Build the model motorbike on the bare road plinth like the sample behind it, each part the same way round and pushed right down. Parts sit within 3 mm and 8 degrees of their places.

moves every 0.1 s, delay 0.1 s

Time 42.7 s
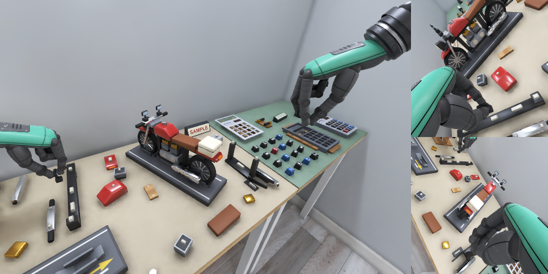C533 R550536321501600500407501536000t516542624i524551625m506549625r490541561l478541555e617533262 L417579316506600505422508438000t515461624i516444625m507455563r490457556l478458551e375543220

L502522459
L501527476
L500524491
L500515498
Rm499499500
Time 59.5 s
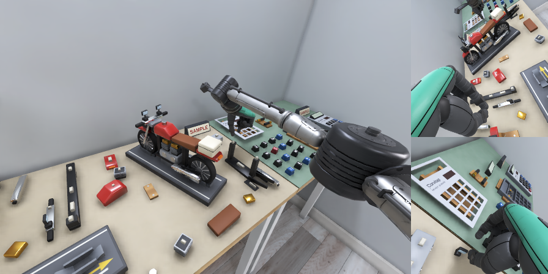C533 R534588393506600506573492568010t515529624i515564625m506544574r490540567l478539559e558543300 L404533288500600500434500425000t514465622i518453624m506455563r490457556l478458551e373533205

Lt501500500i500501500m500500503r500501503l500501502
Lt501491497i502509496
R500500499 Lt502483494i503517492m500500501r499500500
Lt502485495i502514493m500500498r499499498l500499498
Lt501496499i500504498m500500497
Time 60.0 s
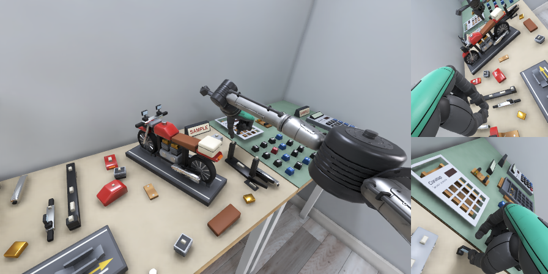C533 R533589392506600506573492568010t515529624i515564625m506544574r490540567l478539559e559543300 L404533288500600500434500425000t513463622i518455623m506455565r490458558l478459553e373533205

R500503500500501500500 Lt501503501i500497501r500499498
R501512500501503500500 Lm500499500r500500499l501500500
R500520500501503500500 Li500498501m500500502r500501501l501501502
R500522500 Lt501495498i501505498m500501504r500501503
R501516500 Lt502487495i502514494m500501502
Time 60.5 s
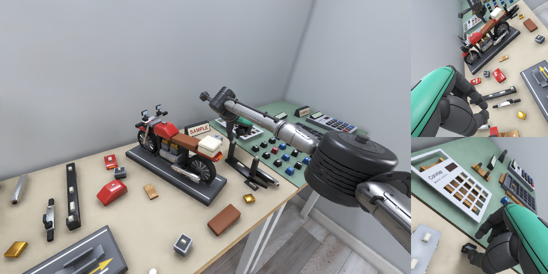C533 R534597393506600507575491565010t515529624i515564625m506544574r490540567l478539559e557547299 L404533288500600500434500425000t514464622i518453624m506456566r490458559l478459553e373533205

R501508499 Lt503483494i503517492m500500499r500499500l500500499
Lt502491497i502509496m500500497r500499497l500499498
Lt501500500i501500500m500500497
Rt500504500i500497500 Lt501503501i499497501m500499498
Ri500496500 Li497496501m500500501r500500501l501501501
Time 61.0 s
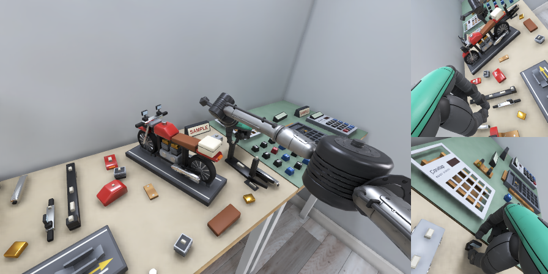C533 R534598393506600507575491565009t515530624i515564625m506544574r490540567l478539559e557548299 L404533288500600500434500425000t514465622i519453624m506456563r490457556l478458551e373533205

Rt500504500i500496500 Lt501500500i499500500m500500503r500501503l501501502
Rt500503500i501496500 Lt501491497i501509496m500501504l501501502
Rt500503500i501496500 Lt502483494i503517492m500500501r500500501
Rt499503500i500497500 Lt502486495i502514493m500499498r500499498l500499499
Rt500502499i500497499r500500499 Lt501495499i501505498m500500497l500499498
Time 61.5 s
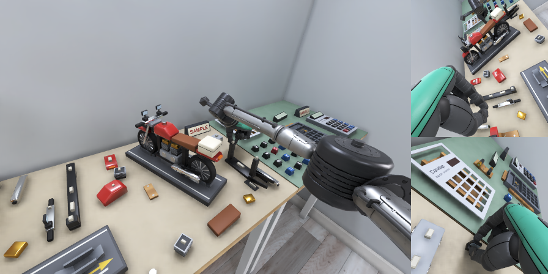C533 R534598393506600507575491565000t515536624i516557625m506544574r490540566l478539559e557548299 L404533288500600500434500425000t514463622i518454623m506455565r490458558l478459553e373533205

Rt500499500i500499500 Lt501503501i500497501m500500497r500499497
Rt500501500i500499500 Lm500500499r500500499
Rt501505499i501495499m500500498r500500499l501500499 Lm500500502r500501501l500501501
Rt501510498i501491497m500500497r500500497l501500497 Lt501495499i501505498m500500504r500501503l501501503
Rt500499500i500501500m500500501r500500501l500500501 Lt502487496i503514494m500500503r500501502l501501502
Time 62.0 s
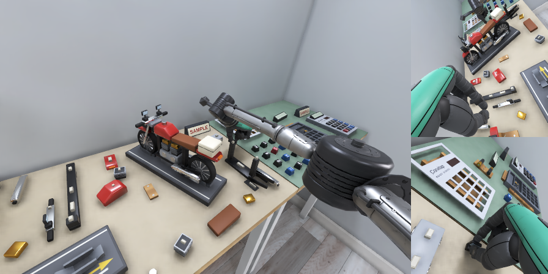C533 R534598393506600507575491565000t515538624i516555625m506544572r490540564l479539557e557548299 L404533288500600500434500425000t514464623i518453624m506456566r490458559l479460553e373533205

Rt500503499i500497499m500500501r500500501l500500501 Lt502483494i503517492m500500499r500500499l500499500
Rt500507497i501492497m500500498r500501498l500501499 Lt502490497i503509496m500500497r500499497l500499498
Rt501510497i502490497r500500497 Lt501500500i501500500
Rm500500497r500500497l501500497 Lt501503500i499497501m500499498
Rm500500497r500500497l501500498 Lm500500501r500500501l500500501
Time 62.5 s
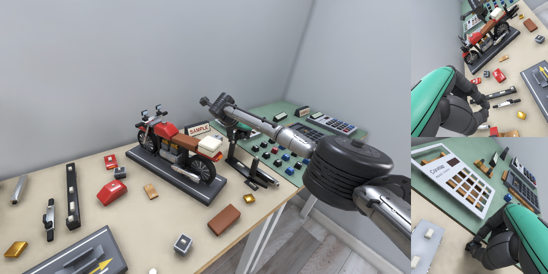C533 R534598393506600507575491565000t515538624i517554625m506544570r490540562l479540556e557548299 L404533288500600500434500425000t514465623i519452624m506455563r490457556l478459552e373533205

Ri501491496m500500497l500500498 Lt501500500i499500500m500501503r500501503l500501502
R500497500t501509497i501490496m500500497r500500497l500500498 Lt501491497i501509496
R500492500 Lt502483494i503517491m500500501r499500500l501500500
R500486500m500500497r500501497l500501498e500490501 Lt502485495i502514493m500499498r499499498l501499498
R500481500 Lt501495499i501504498m500500497
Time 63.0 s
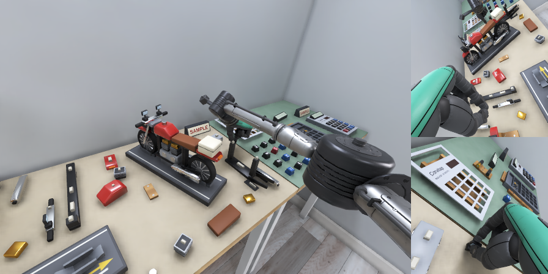C533 R534594393506600507575491565000t515538624i516554625m507544566r491541558l479540553e557546300 L404533288500600500434500425000t514464622i518455623m506456565r490458558l479459552e373533205

R500482499 Lt501503501i500497501m500500497r500499498l500499498
R500491499m500501497r499501498l500501498 Li500497501m500499500r500500499l500500501
Lm500500502r500501501
Lt501495498i501505498m500500504r500501503l501501503
Lt502486495i503514494m500501502r500500502l501501501
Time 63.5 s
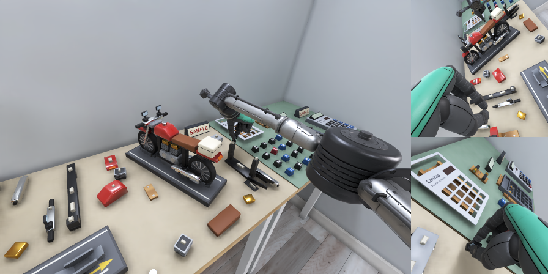C533 R534591393506600507575491565000t515538624i516554625m507545563r490542556l478542551e557544300 L404533288500600500434500425000t514465623i518452624m506456565r490458558l478459553e373533205

Lt502483494i503517492m500500499r500499500
Lt502488496i503512495m500500497r500499497l500499498
Lt501497499i501502499
R500494500 Lt501503501i501496501m500499498l500499498
R500483500 Lm500500501r500500501l501500500
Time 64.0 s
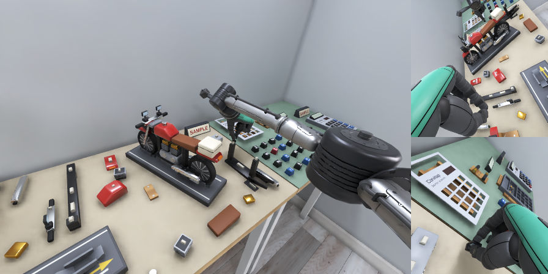C533 R533589393506600507575491565000t515538624i516554625m507545563r490542556l478542551e557544300 L404533288500600500434500425000t514465623i518452624m506455563r490457556l478458551e373533205

R501469498500499500500 Lm500500503r500501502l501501502
R501457494500496500500 Lt501494498i501506498m500501504r500501503
R501455489500488500500 Lt502485495i502515494m500500502r500500501
R501462482500478500500 Lt502483494i502517492m500500499r500499499l500500499
R502474475499470500500e555493487 Lt501492497i502508496m500500497r500499497l500499498
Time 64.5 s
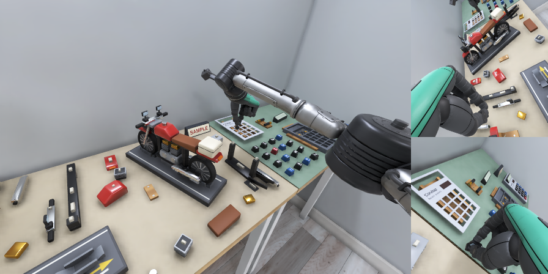C533 R534570388505600508562490578000t515538624i516554625m507545563r490542556l478542551e570537298 L404533288500600500434500425000t514464622i518455624m506456566r490458559l479459553e373533205

R502484470499467501500e557497481 Lt501501500i501499500m500500497
R502492469499466501500e552503478 Lt501503501i500497501m500499498
R501495469500465500500e546504476 Lm500500501r500500501l500500501
R501497470500464500500e541504475 Lt501499500i500501500m500500503r500501503l501501502
R501495471499464501500e535502475 Lt502490497i502510496
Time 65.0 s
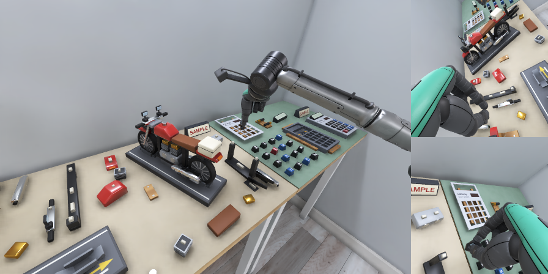C533 R534565372500600510504490599000t515538624i516554625m507545563r490542556l478542551e596537287 L404533288500600500434500425000t514466623i518452624m506456565r490458558l478459552e373533205

R502492472499464501500 Lt502482493i503517491m500500501r500500501
R502488473500464501500 Lt502487495i501513493m500499498r500499498l500499498
R501487474499464501500 Lt501497499i499503498m500500497
R501483476499464500500 Lt502504501i501497501m500500497r499499497
R501480478500465500500 Li501497501m500501500r499500500l500500501
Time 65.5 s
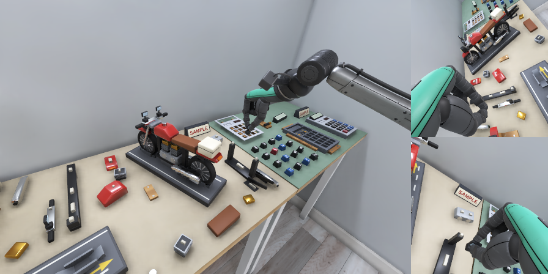C533 R535559358495600507441492581000t515538624i516554625m507545563r490542556l478542551e607538276 L404533288500600500434500425000t513464622i518453624m506455563r490457557l478458551e373533205

R501478479499465501500 Li500498501m500500502r500501502l500501502
R501476480499467501500 Lt501494498i500506498m500500504r500501503
R500475482499470501500 Lt502485495i502515493m500500502r500500501
R500478484499475501500t502510497i501491497r500501500e494493506 Lt502483494i503517492m500500499r500499499l501500499
R500482487499481500500e494493506 Lt501491497i502508496m500500497r500499497l500499498
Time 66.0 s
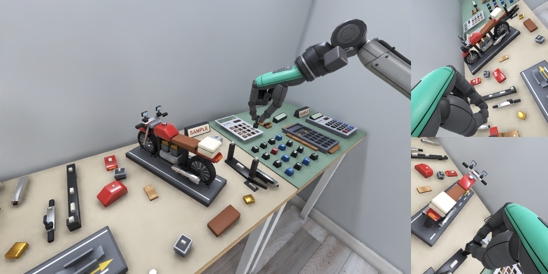C533 R535546346492600502406491533000t515538624i516554625m507545563r490542556l478542551e606536277 L404533288500600500434500425000t514463622i518454623m506456565r490457558l478459553e373533205

R500487491500488500500 Lt501501500i501499500
R500493496 Lt501503501i500497501m500499499
Lm500500501r500501501l501501501
R500500500499500500500 Lt501499500i500501500m500500503r500501503l501501502
Lt501490497i502510496m500501503l501501502
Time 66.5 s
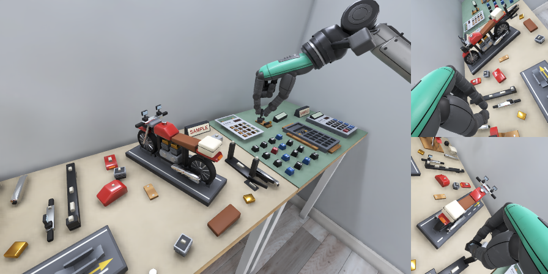C533 R535543344491600502404491526000t515538624i516554625m507545563r490543556l478542551e605534279 L404533288500600500434500425000t515466623i518452624m506456565r490458558l478459552e373533205

Lt502483494i503518492m500500501r500500501l500500501
Li502515492m500500498r500499498l500499499
Lt501495498i500505497m500500497l500499498 B500501504
Lt501503501i500497501m500500497r500499497 B500502513
Li500497501m500500499r500500499 B500503524
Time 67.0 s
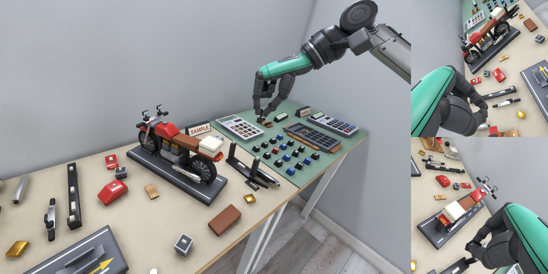C533 R535543344491600501404491526000t515538624i516554625m507545563r490543556l478542551e606534278 L404533288500600500434500425000t514465622i518452624m506456563r490457556l478459551e373533206

Lt501503501i500498501m500500502r500501501l501501501 B500504536
Lt502496499i501504498m500500504r500501503l501501503 B500505546
Lt502487496i502513494m500500503l501501502 B500506555
Lt502483494i503517492m500499500r500499500l500499500 B499507563
Lt501490496i502510495m500500497r500499497l500499498 B499508570
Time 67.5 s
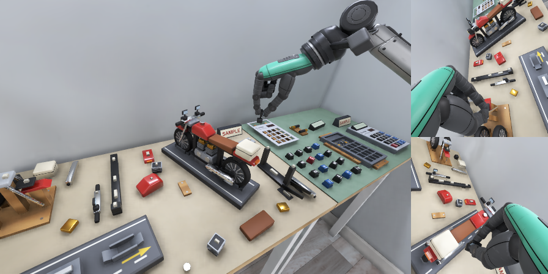C533 R535543344491600501404491526000t515538624i516554625m507545563r490543556l478542551e605534278 L404533288500600500434500425000t514463622i518454623m506456566r490458559l479459553e373533205

Lt501499500i501501500m500500497 B500509574
Lt501503500i500497501m500500498l500499498 B500509577
Lm500500501r500500501l500500501 B500509578
Lt501501500i500499500m500500503r500501502l500501502 B499509577
Lt502492498i502508497r500501503l501501503 B499509574
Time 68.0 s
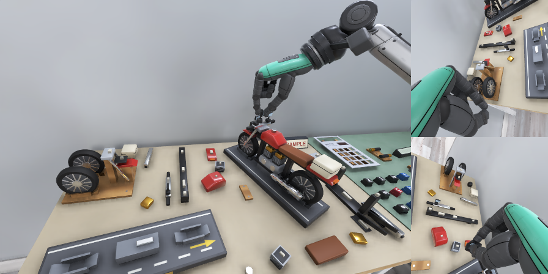C533 R535543344492600501404492526000t515538624i516554625m507545563r490543556l478542551e605534279 L404533288500600500434500425000t514466622i518452624m506456565r490458558l478459552e373533205

Lt502483494i503516492m500500501r500500501l501500501 B500508570
Lm500500498r499499498l500499499 B500507564
Lt501495499i500505498m500500497l500499498 B500507557
Lt501503501i500497501 B500506548
B500504537
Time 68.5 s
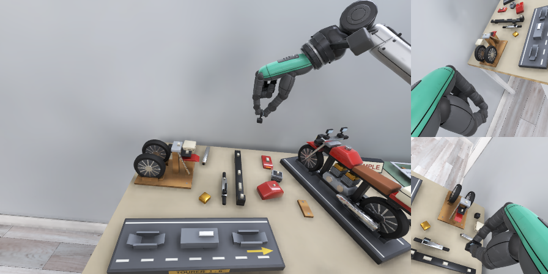C533 R535543344492600501404492526000t515538624i516554625m507545563r490543556l478542551e607534277 L404533288500600500434500425000t514465623i518453624m506455563r490457557l478458552e374533207

Li500498501m500500502r500501501l501501501 B500503526
Lt501496499i501504499m500500504r500501503l501501502 B500502515
Lt502488496i502513494m500500503r500501502
Lt502483494i503517491m500500499r500499500l500500499
Lt502487495i503512493m500500497r500499497
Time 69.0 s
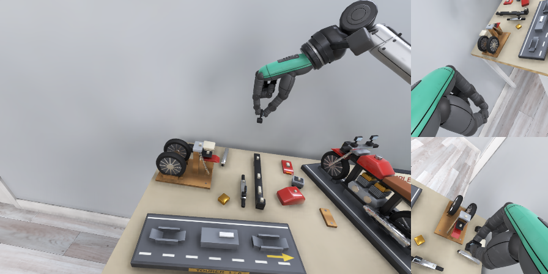C533 R535543344492600501404491526000t515538624i516554625m507545563r490543556l478542551e605534279 L404533288500600500434500425000t513463622i518455623m506456565r490458558l478459553e373533205

Lt502497499i502503499l500499498
Lt502504501i501496502m500499497r500499498l500499498
Lt501504501m500500501r500500501l501500500
Lm500500502r500501502l501501502
Lt501494498i501507497m500501504r500501503l501501503
